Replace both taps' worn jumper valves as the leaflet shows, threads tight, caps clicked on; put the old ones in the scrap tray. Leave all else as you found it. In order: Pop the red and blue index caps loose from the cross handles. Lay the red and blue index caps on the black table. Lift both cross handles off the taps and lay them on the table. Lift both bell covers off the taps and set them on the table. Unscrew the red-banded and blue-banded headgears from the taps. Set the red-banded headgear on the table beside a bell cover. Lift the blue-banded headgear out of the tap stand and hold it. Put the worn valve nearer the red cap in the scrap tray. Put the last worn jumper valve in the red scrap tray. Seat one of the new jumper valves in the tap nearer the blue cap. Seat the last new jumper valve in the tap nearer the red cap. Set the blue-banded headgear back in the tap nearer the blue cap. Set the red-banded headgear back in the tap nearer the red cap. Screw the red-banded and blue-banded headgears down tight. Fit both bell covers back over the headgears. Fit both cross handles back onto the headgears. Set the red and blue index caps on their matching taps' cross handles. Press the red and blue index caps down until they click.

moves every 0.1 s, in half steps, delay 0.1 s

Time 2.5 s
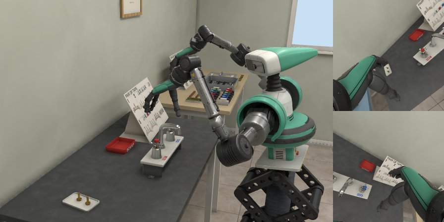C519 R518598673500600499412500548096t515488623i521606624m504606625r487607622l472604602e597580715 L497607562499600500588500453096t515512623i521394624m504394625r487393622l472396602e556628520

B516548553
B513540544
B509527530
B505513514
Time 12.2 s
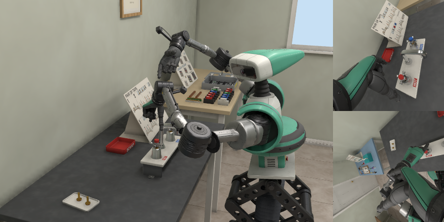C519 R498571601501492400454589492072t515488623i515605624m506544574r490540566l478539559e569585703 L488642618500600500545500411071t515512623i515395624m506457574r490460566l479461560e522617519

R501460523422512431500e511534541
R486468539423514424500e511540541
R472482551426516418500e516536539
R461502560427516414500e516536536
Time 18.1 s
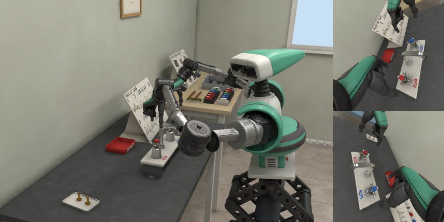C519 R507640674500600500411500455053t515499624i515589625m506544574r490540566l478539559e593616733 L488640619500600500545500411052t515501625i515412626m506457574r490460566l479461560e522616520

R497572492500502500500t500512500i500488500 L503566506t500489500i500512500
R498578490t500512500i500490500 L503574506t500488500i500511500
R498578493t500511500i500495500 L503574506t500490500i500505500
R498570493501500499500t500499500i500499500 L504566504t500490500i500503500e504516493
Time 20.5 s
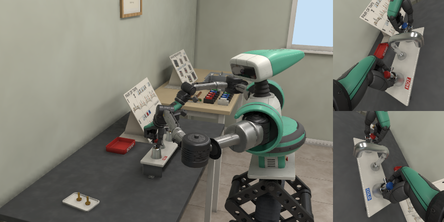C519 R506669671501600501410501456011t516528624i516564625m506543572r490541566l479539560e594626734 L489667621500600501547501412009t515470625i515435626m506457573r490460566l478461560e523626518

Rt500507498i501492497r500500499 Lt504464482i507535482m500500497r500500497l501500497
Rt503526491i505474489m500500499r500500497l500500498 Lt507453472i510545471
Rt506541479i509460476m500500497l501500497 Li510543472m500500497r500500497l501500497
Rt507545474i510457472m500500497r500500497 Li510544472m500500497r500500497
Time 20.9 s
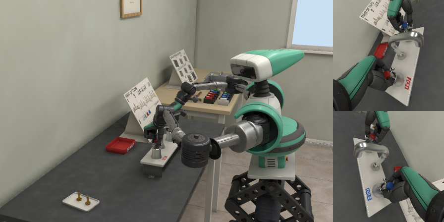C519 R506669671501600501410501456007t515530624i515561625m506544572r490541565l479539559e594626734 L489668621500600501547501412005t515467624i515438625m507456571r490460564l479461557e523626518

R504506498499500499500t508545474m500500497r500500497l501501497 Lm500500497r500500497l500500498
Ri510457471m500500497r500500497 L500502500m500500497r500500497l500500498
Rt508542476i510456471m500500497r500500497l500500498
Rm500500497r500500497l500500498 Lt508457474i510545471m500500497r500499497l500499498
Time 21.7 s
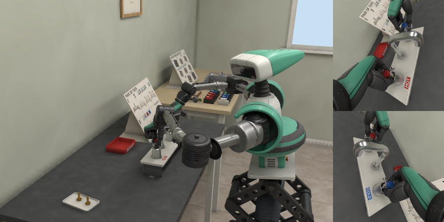C519 R506670672501600500410501456004t514534623i515562625m507544564r491541558l479540553e594626734 L489668621500600501547501412004t514465623i515436625m507456564r490459558l479460553e523626517

R501476496m500501499r499501499l500501499 L500474500
Li510545472r500499499l500499499
R501490496
Rt510541476i511455470r500501499l500501499
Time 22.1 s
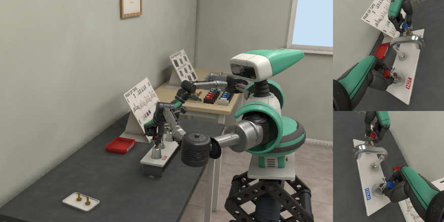C519 R506667671501600500410501456004t513534623i515562625m507545562r490542557l478541552e594625734 L489664621500600501547501412004t514465623i515436625m507455562r490458557l478459551e523625518

R501496496
L500498500
hold
Rt509539478i510458474 L500500500t507460477i509543475r500499499
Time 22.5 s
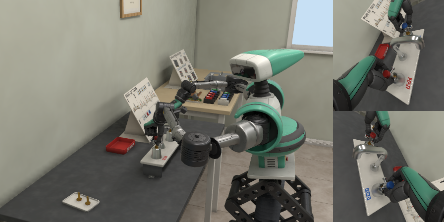C519 R506667671501600500410501456004t514534623i515562625m507545562r490543556l478542551e594625734 L489664621500600501547501412004t514465623i515436624m507455562r490458556l478458551e523625518

R501502496t508532484i508463481 L500504500t506466483i507537482
R501508496t507525490i506470487r500501499 L500510500t505473488i505530487r500499499
R501512496t506519493i504477491 L500514500t505480492i504524491
R501514496t506516495i504480493 L501514501t504482494i502521493
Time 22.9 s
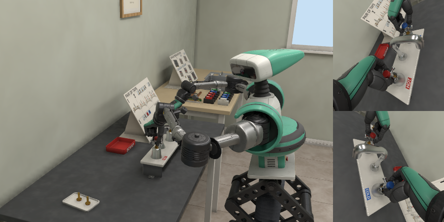C519 R506667672501600500410501456005t514533623i515561625m507545562r490543556l478542551e594625734 L489665621500600501547501411005t514466624i516437625m507455562r490457555l478458550e523625518

R503512497t505514496i503482494 L501512501t504484495i501518494
R504510496t504513496i502484495 L501510499t504485495i502516495
R504508496t504513496i502486495 Lt503485496i502514496
Rt504512497i502487496 Lt503486496i502513496
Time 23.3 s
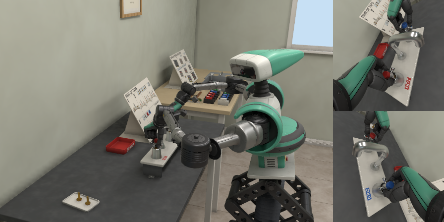C519 R506670672501600500410501456007t516531624i516561625m507545562r490543555l478542551e594626734 L489668621500600501547501411007t515468624i515438625m507455562r490457555l478458550e523626518

Rt504510497 Lt503487496i502513496
Ri502487496r500500501 Lt503488496i502512496
Rt503507498i501491497 L501504499t502491497i501509497
Rt501503499i500497499r499500500 Lt500497499i500503499
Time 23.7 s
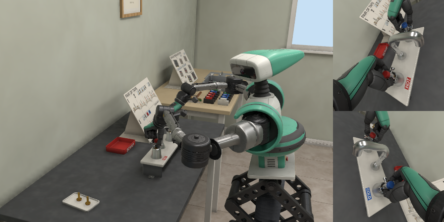C519 R506670672501600500410501456007t515531624i515561625m507545562r490543556l478542551e594626734 L489668621500600501547501411007t516468624i516437625m507455562r490457555l478458550e523626518

R504500496t500499500i500501500r500500499 L501502499t500500501i500499500
Rt500499500i500501500 Lt500501500i500499500
R503498497t501498500i500501500 L501500499t500501500i500498500
R503496497t501498500i500502500 L501496499t500502499i500498500
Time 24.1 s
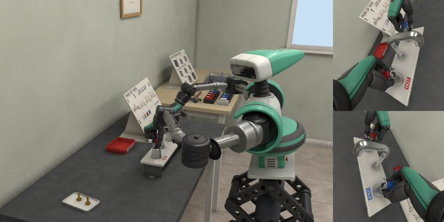C519 R506670671501600500410501456010t515530624i515564626m507545562r490543555l478542551e594626734 L489668621500600501547501412010t515470624i515435625m507455562r490457555l478458550e523626518

R503492497t501494500i500506500m500499502r500499501l500499501 L501490499t500506500i500495500m500501502r500501501l500501501
R501482499t500493501i500508500m500498505r500497503l501497503 L500482500t500507500i500494500m500501506r500501504l501503503
R500474500t500495501i500506500m500499509r500499505l500499504 L500474500i500496500r500503505l500501504
R499472501i500502500m500499507r500499504l501498504 L500472500t500503500m500500506r500502506l501502504
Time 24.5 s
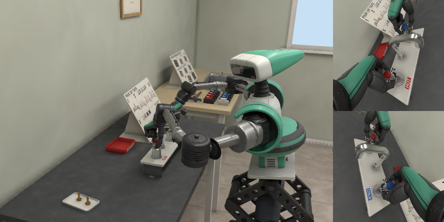C519 R506668671501600500410501456019t515523624i515571626m507544566r490541557l478540553e594626734 L489665621500600501547501412018t515476624i515430625m507456566r490458558l478460552e523626518

R500474500m499500506r500499506l501499505 L500476500m499500506l501501505
R500484500 L500484500
R500494500r500500504l500500503 Lm500500502r500500502l500499503
Rr500500502 Lm500500502r500500502l500500502
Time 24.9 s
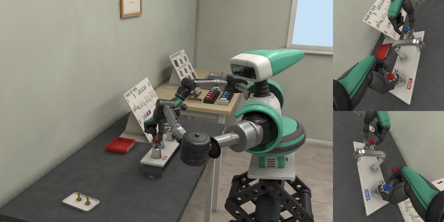C519 R506664671501600500410501456020t515522625i515572626m506543573r490540564l479539558e594624734 L489661621500600501547501412020t515478624i515429625m506456573r490460563l479461558e523624518

Rm500500501l500500501 Lr500500502
Rt500504500i500496500 Lt500498500i500502500r500500502
R500496500t500506500i500494500 L500500500500498500500t500496500i500504500
Rt500506500i500494500 Lt500496500
R500496500t500505500i500494500 Lt500496500i500504500
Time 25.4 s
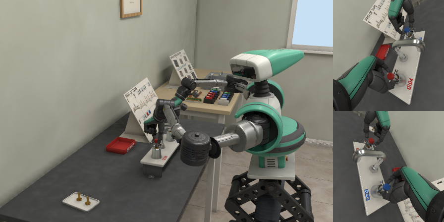C519 R506663671501600500410501456014t516526625i515567626m506543574r491540565l479539559e594624734 L489661621500600501547501412016t515475624i516431625m506457574r490460566l479461559e523624518

Rt499505500i500494500 L501498499500502500500t500496500i500504500
Rt499505500i500493500 Li500504500
Rt500504498i500495498 L500500500t500497500i500504500
Rt501508497i501492497m500500497r500500498l500501498 Lt499497500i499500500
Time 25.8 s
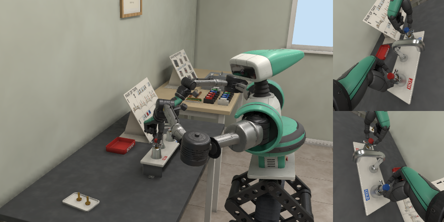C519 R506663671501600500410501456009t515529625i515564627m506543574r491540565l479539559e594624734 L489661621500600501547501411010t515471624i516434626m506456574r490460566l479461559e523624518

Rr500500497l501500497 Lt500501500i500501500
Rt501509498i501491498m500500497l501500497 Lt500497499i500505499m500500499r500500499
Rm500500497r500500497l501500498 Lt501494499i501509498m500500497r500500497l501500498
Rm500500497r500500497l500500498
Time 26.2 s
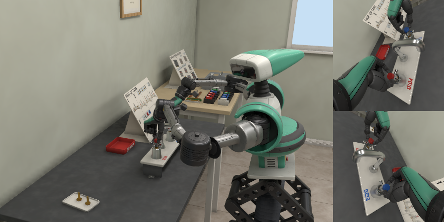C519 R506663671501600500410501456008t515530624i515563626m506543571r491540563l479539556e593624734 L489661621500600501547501412009t515470624i515435626m506456574r490460565l479461559e523624518

Lt500493498i501508498m500500497r500500497l501500497
Rm500500497r499501497l500501498 Lt500493498m500500497r500500497
Lm500500497r500500497l500500497
R500498500t502509498m500500497l500501498 L501498499m500500497r500500497
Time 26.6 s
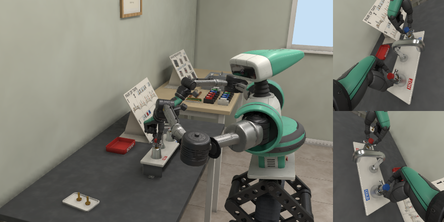C519 R506663671501600500410501456008t515530624i515563626m506544567r490540559l479540554e593624734 L489661621500600501547501412008t515469624i515436626m506456570r490460561l479461556e523624518

R500488500 L501488499e501488499
R503476500m500501498r500501499l500501499 L501476499m500500497r500499498l500499498
R510468504 L504466490
R522470512 L509468478
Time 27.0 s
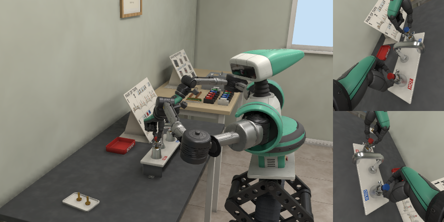C519 R506660671501600500410501456009t516530624i515563626m506544565r490541558l478541552e593623734 L489658620500600501547501411008t515469624i515436625m506456566r491460559l479461553e523623518

R546492527 L519492453m500499498r499498499l500499499
R569524540 L530524430
R580550544 L536550417
R580564544 L536564417
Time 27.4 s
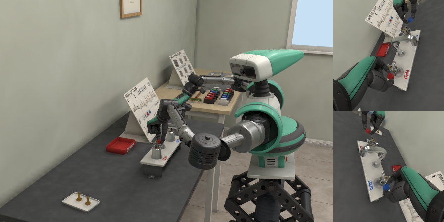C519 R517661678501600500410501456009t516530624i515563626m506545564r490542558l478541552e604623737 L494659609500600501547501412009t515469624i515436625m506455564r490458557l478459552e530623510

R574576544 L534576422
R567584540 L530582430
R556590533 L525590438
R548596528 L522596450
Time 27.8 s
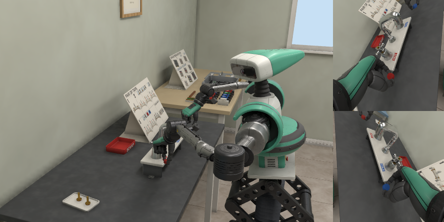C519 R533678687501600500410501456009t516530624i515563626m506545564r490542558l478541552e627625738 L501676592500600501547501412009t515469624i515436625m506455564r490458557l478459552e547625496

R532594519 L514594467
R517584511 L506584481
R506562505 L503562491
R501540501 L501540499
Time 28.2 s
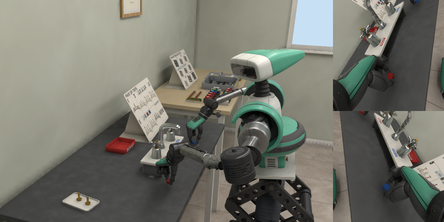C519 R539697690501600500410501455009t516530624i515563626m506545564r490542558l478541552e634626736 L503695586500600501547501411009t515469624i515436625m506455564r490458557l478459552e554626493

R500518500 L500518500
L501506499
hold
hold
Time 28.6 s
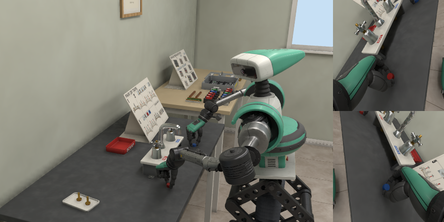C519 R539699690500600500410500455009t516529624i515562626m506545564r490542558l478541552e633627736 L504698586500600501547501412009t515470624i515437625m506455564r490458557l478459552e553627493

Rt500504499i500496499 Lt500497499i501503499
R503506500t500501500i500501500 L500504500t500499500i500499500
Rt500499500 L500502500t500501500
R500504500t500498500i500502500 Lt500502500i500498500
Rt500497500i500502500 L500500500t500503500i500498500
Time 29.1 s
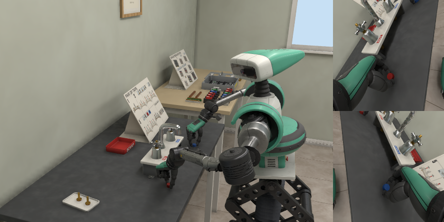C519 R539699690501600500410500456010t515529625i515563626m506545564r490542558l478541552e633627736 L504698586500600501547501412010t515470624i515436625m506455564r490458557l478459552e553627493

R500498500t500497500i499503500 L500496500t500503500i500497500
R503478500t500491500i500511500m500500502r500500502l500499502 L499476499t500508500i500491500m500500502r500501502l500501502
R499454499i500512500r500500504 L499452501m500501507r500501504l500501504
R491428495t500496500i500506500m500497505r500499503l501498503 L497430506t500504500i500496500m500502508l500501503
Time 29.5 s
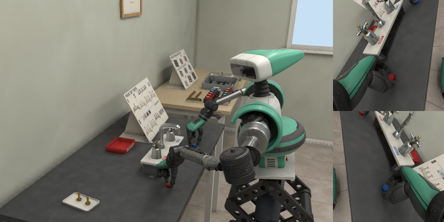C519 R539698690501600500410501456017t515524625i515567625m506545565r490541558l478541553e634626736 L503696586500600501547501412016t515475624i515432625m506455564r490458558l478460552e553626493

R481412488m500499507r500500502l501498503 L494416516m500501506
R465408479t500501500i500498500m500500506r500500502l501499503 L487410529m500500504r500500502l501500502
R452412472m500501504r500500502l500499502e438496511 L480410545
R444418467r500500502l500500502 L475418556r500500502e438496532
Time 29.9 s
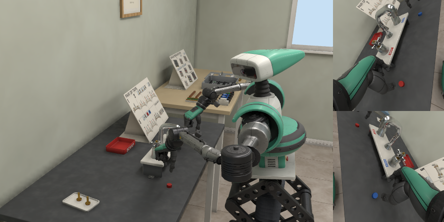C519 R534678687501600500410501456023t515520624i515573625m506543573r490541562l479539557e631625737 L502676590500600501547501412022t515479624i515427625m506457573r490459562l478461556e552625493

R436420463r500500502 L471426566r500500502l500500502
R432426459r500500502 L470432573r500500502
R429434459l500500501 L469442578r500500502l500500502
R429454459r500499501l500500501 L466456581
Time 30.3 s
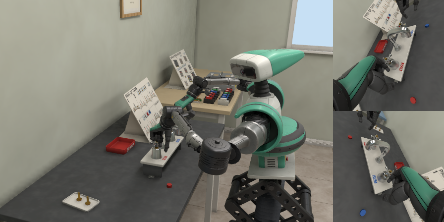C519 R519661679502600500410501456023t515521624i515573625m506543574r490541565l479539558e612623738 L496661605501600501547500411022t515479624i515427625m506457574r490459565l478461559e537624503

R433480460r500499501 L469476578r500501501
R451518471 L477510558
R471550484 L486538536
R488556492 L495548514
